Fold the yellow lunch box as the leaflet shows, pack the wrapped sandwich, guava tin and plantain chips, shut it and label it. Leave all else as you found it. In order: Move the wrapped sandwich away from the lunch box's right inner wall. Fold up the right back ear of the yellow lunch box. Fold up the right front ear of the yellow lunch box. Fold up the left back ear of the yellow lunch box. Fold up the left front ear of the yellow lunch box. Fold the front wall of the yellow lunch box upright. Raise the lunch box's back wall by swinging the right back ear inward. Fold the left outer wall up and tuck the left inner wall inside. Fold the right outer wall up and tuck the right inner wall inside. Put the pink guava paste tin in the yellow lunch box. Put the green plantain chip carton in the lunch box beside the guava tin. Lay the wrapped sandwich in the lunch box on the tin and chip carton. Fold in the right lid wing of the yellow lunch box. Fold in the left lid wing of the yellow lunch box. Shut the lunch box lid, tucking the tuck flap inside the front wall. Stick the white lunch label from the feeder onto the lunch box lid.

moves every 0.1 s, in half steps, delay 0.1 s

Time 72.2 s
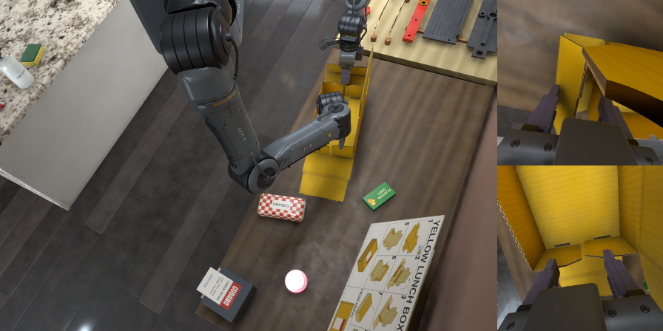C561 R517785411499600500596501470066e466701351 L538783478496599488472488405059e500681539

L483476442493500502500
L483492442493500502500e509510480
L483506447495500503500
L490508465
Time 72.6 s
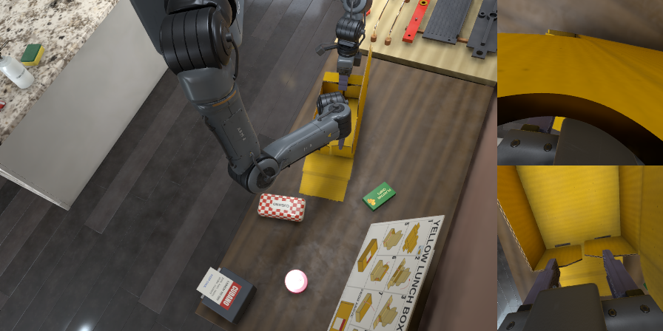C561 R517785411499600500596501470065e466701352 L534781466495599485472484405059e501683535

L496504486
L500502500498500499500
L500504500498500499460
L500504500498502499460
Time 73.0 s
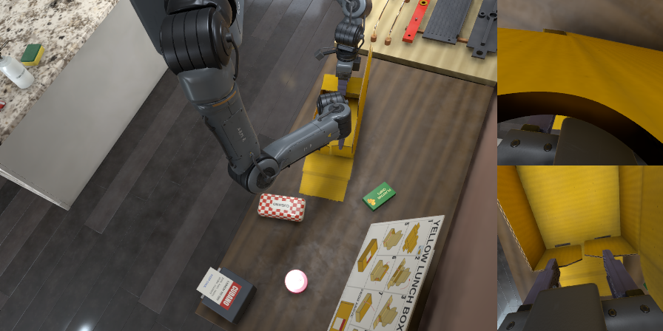C561 R517785411499600500596501470065e466701352 L534781464495599484472484405059e501683534

L500504500498502499460
hold
L500502500497500501460
L500502500499500502472
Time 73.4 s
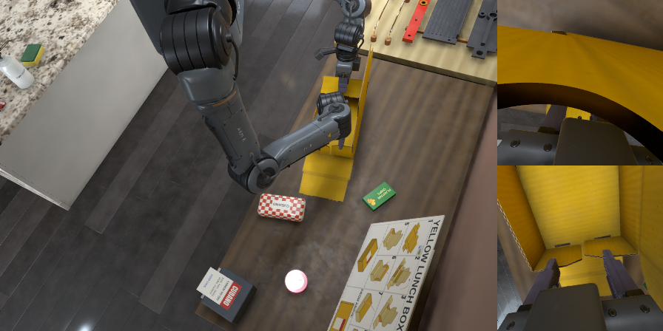C561 R517785411499600500596501470066e466701352 L534781464495599484472483406021e501683534

hold
L500502500498500499500
L500502500501500498540
L501502503514500496540
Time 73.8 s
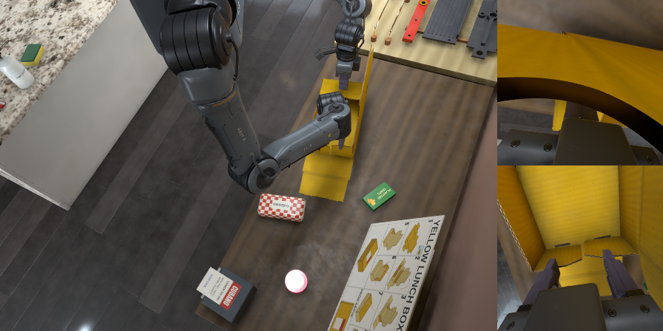C561 R517785411499600500596501470066e466701351 L534781464496599484472484405004e501683534

L502500507525500493540
L505498516523500493540
L507500523514500494540
L507502523
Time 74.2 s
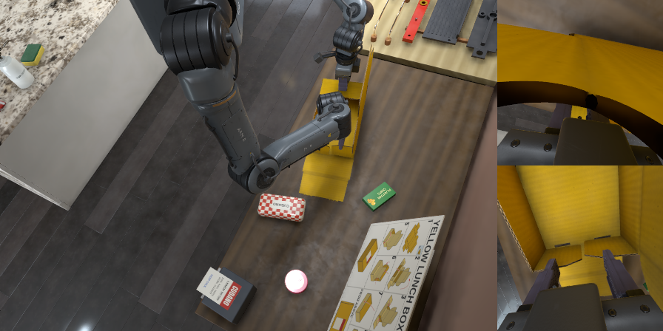C561 R517785411499600500596501470066e466701351 L535781467500600499471499404039e503684531

L505502516
L505500512
hold
hold
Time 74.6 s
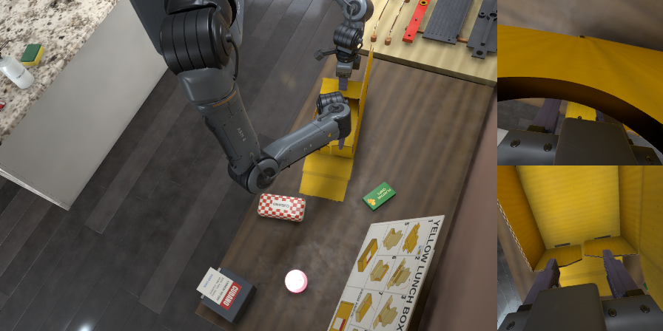C561 R517785411499600500596501470066e466701351 L535781469500600500472500404051e503683532

L500502500
hold
hold
L505512506497500501500
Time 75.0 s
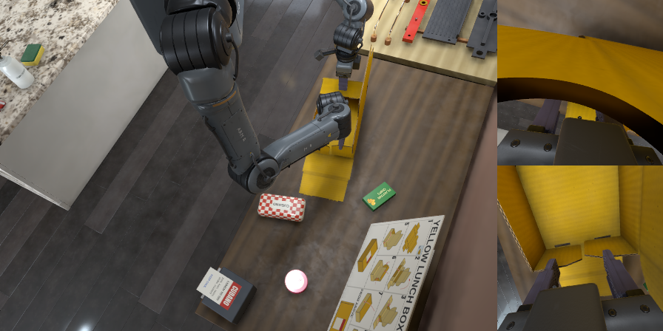C561 R517785411499600500596501470066e466701351 L535781469500600500472500404050e503684532

L507526511494502500500
L506534508494502494500
L500540500494500486500
L498544493497498476500
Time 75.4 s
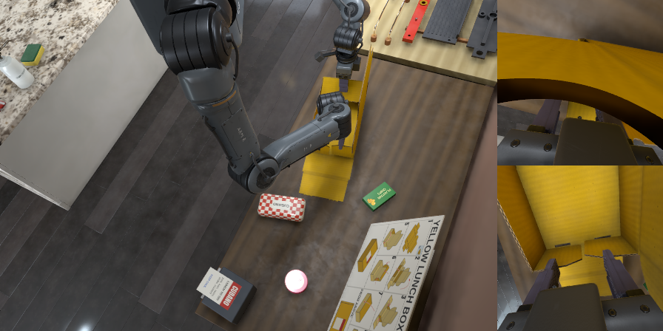C561 R517785412499600500595501470066e466701352 L537787470505600495470496405050e500684534

L496550492499498470500
L504566493498498468500
R499500496500500500500 L499500497499500502500e501500498
L497498503505500510500
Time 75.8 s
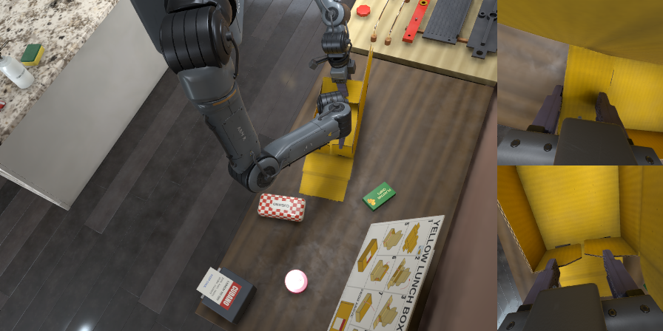C561 R517785412499600500595501470065e466701352 L537788468518598489470494405051e496684539

hold
L497496503508500507500
hold
hold
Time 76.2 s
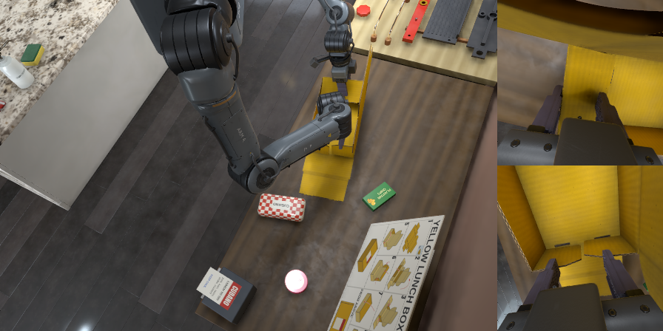C561 R517785411499600500595501470065e466702352 L537787468514599490470495405051e497684537

hold
hold
hold
R502508501 L500500500500500500485
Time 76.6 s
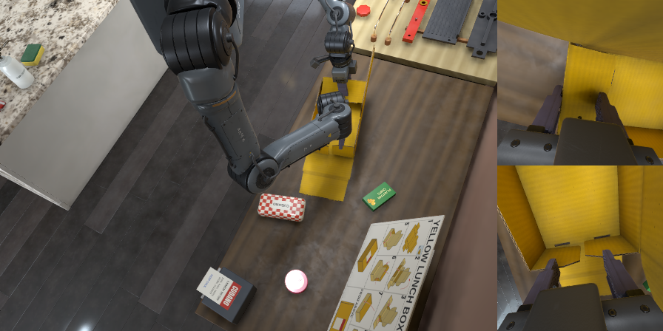C561 R517785411499600500595501470065e466701352 L537788468515599491470496405051e497684537

R504512499
R506516500498498499500
R509518499
R507518498500500500500
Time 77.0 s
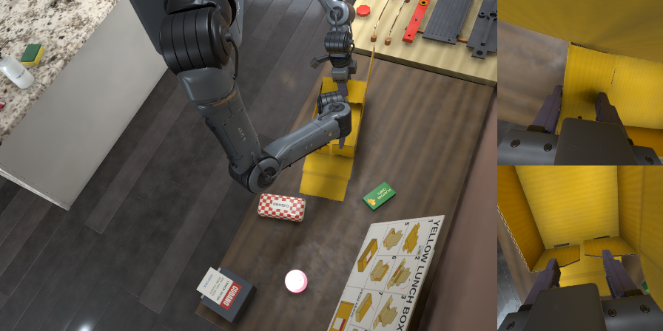C561 R518785412500600499596500472064e467701352 L537787468515599491470496405038e497684537

R506518495
hold
hold
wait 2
L500512500499498497500
